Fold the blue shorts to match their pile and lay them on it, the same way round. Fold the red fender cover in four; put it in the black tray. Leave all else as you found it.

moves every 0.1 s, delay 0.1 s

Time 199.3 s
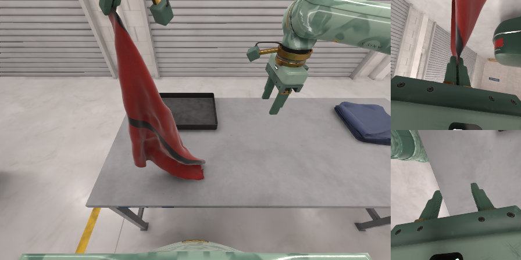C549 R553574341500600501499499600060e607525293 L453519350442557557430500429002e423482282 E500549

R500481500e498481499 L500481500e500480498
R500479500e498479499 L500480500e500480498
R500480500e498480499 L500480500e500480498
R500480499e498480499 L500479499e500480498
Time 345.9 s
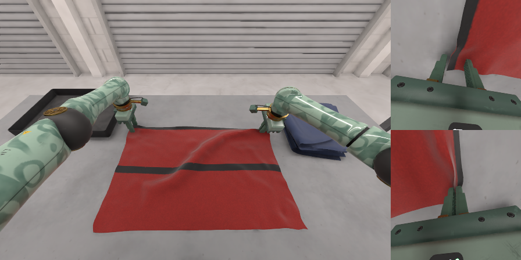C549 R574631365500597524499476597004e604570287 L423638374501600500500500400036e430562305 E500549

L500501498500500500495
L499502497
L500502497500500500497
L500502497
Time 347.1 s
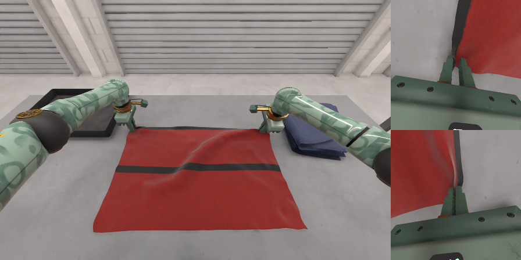C549 R574631365500597524499476597004e604570287 L423638372500600500500500400013e418562303 E500549

hold
L499501499
hold
L499502499500500500495
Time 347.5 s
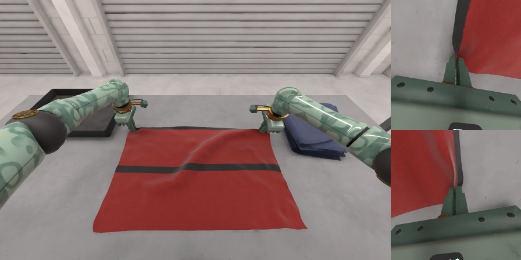C549 R574631365500597524499476597004e604570287 L424638371500600500500500400004e416562302 E500549

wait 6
L499501499
hold
hold
R500498499 L499495498501500500500
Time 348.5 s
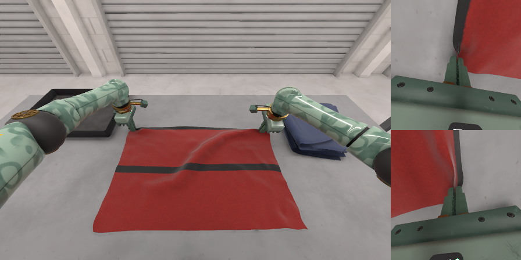C549 R574631365500597524499476597004e604570287 L424638371500600500500500400002e416562302 E500549

R500495498 L499487496502499500500
R501491497 L499479493504499499500
R502487495 L499474489505500499500
R502483492501500500500 L499472487505500500500
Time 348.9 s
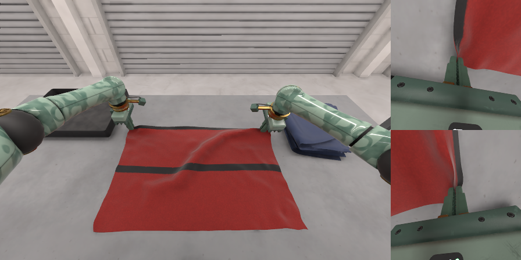C549 R574629364500597524499476597004e605569286 L423632369500600505501505400002e407559299 E500549

R502480489 L499473486505500500500
R503479488501500500500 L499474486505500500500
R503479487501500500500 L499475484505500499500
R503480486501500500500 L499476483506500500500
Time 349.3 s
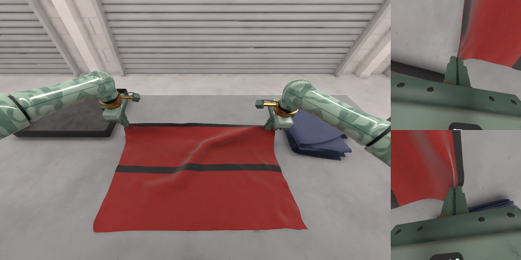C549 R575620360500597526499474597004e610566284 L423620363500599513501513401002e393552293 E500549

R502481485501500500500 L500478482506500500500e478486483
R502483484502500500500 L500478481506500500500
R502483483502500500500 L499479480506500500500
R501485483501500500500 L499482481506500500500
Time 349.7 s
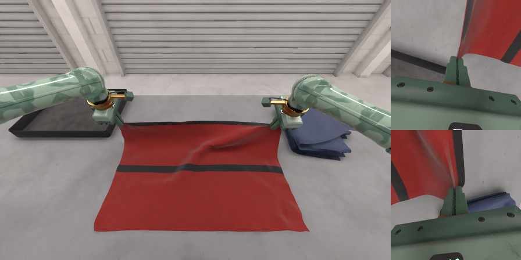C549 R576613354500596529499471596004e616563279 L423611355500597523501523403002e383547285 E500549

R501486484501500500500 L500484482505500499500
R501489487501500500500 L500488485504500499500
R501492491501500500500 L500492489503500500500
R500496495 L500496494
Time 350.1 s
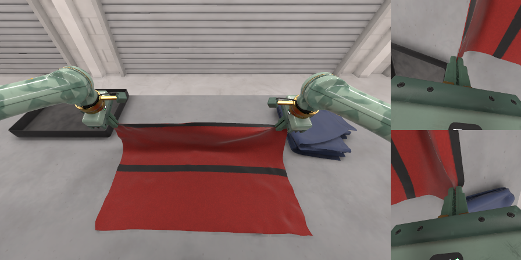C549 R576607347500595531499469595004e621559275 L423605348500595530501530405002e376545278 E500549

hold
hold
hold
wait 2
B498500500
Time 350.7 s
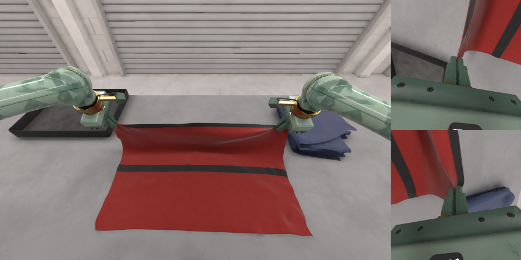C549 R576607347500595531499469595004e622559274 L423604347500595530501530405002e375544277 E500549

B488500500
B473500500
B458500500
B449500500
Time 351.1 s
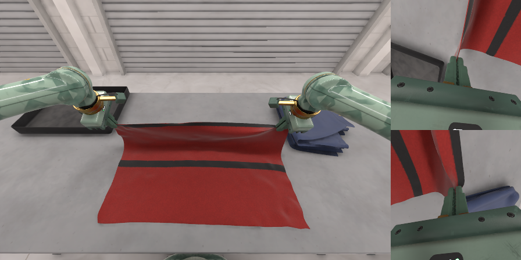C549 R576607346500595530499470595004e621559275 L423604347500595530501530405002e376544278 E500549

L500498498501500500500 B445500500
L500500500 B446500500
B452500500
B463500500
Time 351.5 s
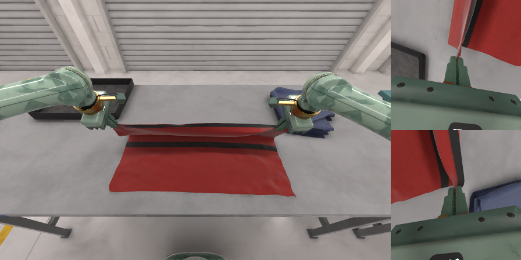C549 R576607347500595531499469595004e622559277 L423604347500595531501531405002e375544280 E500549

B478501500
hold
hold
hold
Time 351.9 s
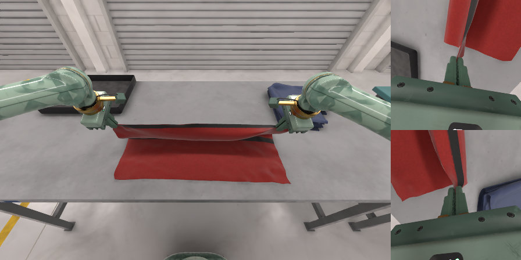C549 R576607347500595531499469595004e622559274 L423604347500595531501531405002e376544277 E500549

R501499499
hold
hold
hold
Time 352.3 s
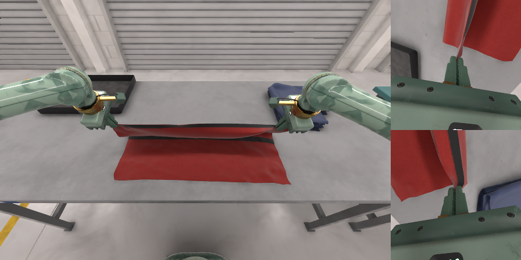C549 R576607347500595531499469595004e622559274 L423604347500595531501531405002e375544277 E500549

hold
hold
hold
hold
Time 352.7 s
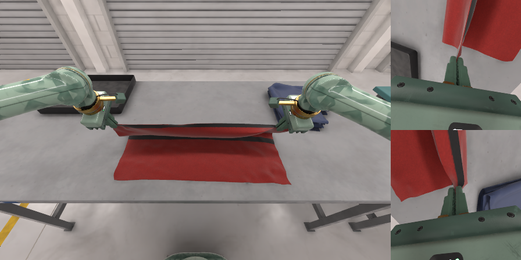C549 R576607347500595531499469595004e622559274 L423604347500595531501531405002e375544277 E500549

hold
hold
hold
hold
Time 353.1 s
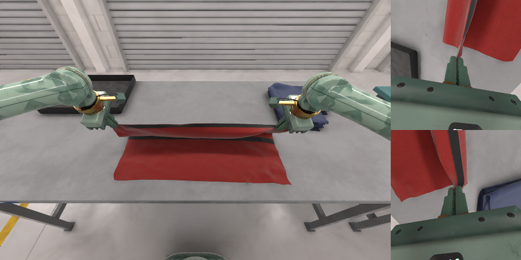C549 R576607347500595531499469595004e622559274 L423604347500595531501531405002e375544277 E500549

hold
hold
hold
R501500494503500500500 L501500494503500500500
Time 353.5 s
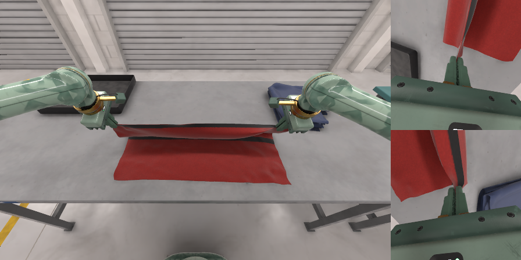C549 R576607347500595531499469595004e622559274 L423604347500595531501531405002e375544277 E500549

R501502488505500500500 L501502488506500500500
R502503483508500500500 L501504481508500500500
R503505480510500500500 L502506478510500500500
R503507479511500500500 L503508478511500500500
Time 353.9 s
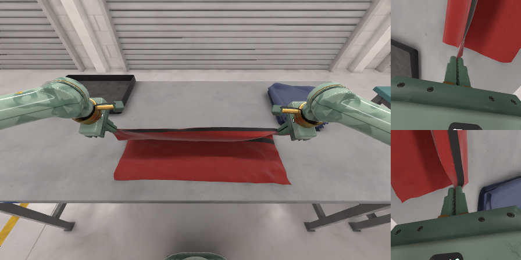C549 R577608342500592540499460592004e625559268 L424606342500592540501540408002e372545272 E500549

R502508480511500500500 L503509479511500500500
R502509481510500500500 L502510480510500500500
R502510482510500501500 L502512481510500500500
R502512483510500501500 L503514483510500500500
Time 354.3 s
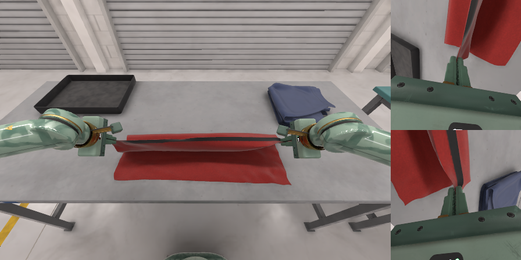C549 R578612333500584554499446584004e631558257 L425610333499584554501554416002e368548263 E500549

R502515484509500500500 L503516483510500500500
R502516485509500500500 L502517484510500500500
R501517485510500500500 L502518485509500500500
R501517486510500500500 L502519486509500500500
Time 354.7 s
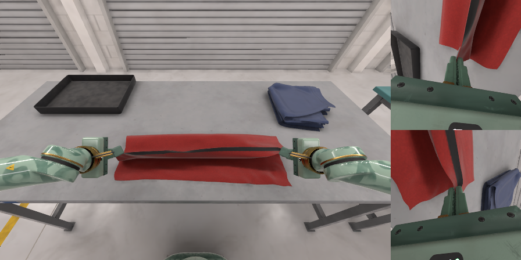C549 R579619326499576565499435576004e633557248 L426618325499576566501566424002e366553258 E500549

R501518488509500500500 L502519487510500500500
R502518489508500500500 L502519489509500500500
R501519490508500500500 L501520490508500500500
R500518491508500500500 L501520491507500500500
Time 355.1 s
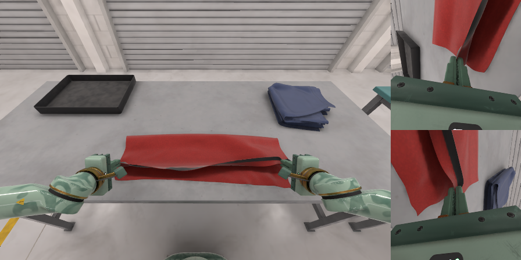C549 R579627321499567575499425567004e634559244 L427626320499566575501575434002e366559255 E500549

R500516492506500500500 L501517492506500500500
R501513494505500500500 L500514494505500500500
R501509497504500499500 L500510496504500500500e502505502
R500504498 L500505498
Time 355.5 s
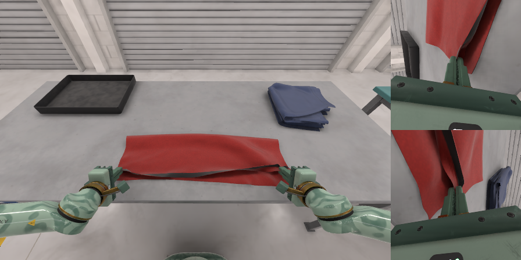C549 R579634318499560580499420560004e633563242 L427634317499560580501580440002e368565254 E500549

R500501499
hold
hold
hold
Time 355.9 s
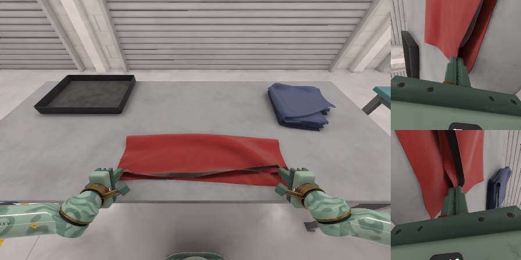C549 R579634318499559581499419559004e632564242 L427634317499559581501581441002e368565255 E500549

hold
hold
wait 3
R500500496 L500500498
R500500493 L500500497
